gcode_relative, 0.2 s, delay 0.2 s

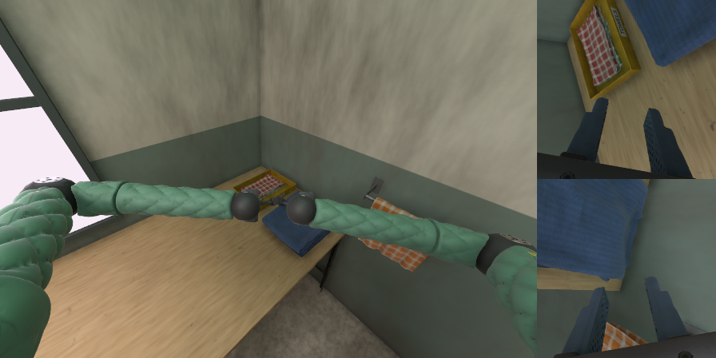R 722 -58 286, 73 -21 -65, 67 4 74, 36. L 711 155 283, 74 3 -68, -67 -4 -74, 36. Base. Head 8 35. Camera 158 29 820, 80 11 -58, 14 -99 1

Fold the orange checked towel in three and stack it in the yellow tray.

T1 G91 G1 X-4.6 Y-6.3 Z2.2 A0.5 B-0.3 C0.0 S36.2
T2 G91 G1 X-4.6 Y-6.3 Z3.4 A0.4 B-0.2 C0.0 S35.9
M100 (base) -17.8 -47.6 -5.8
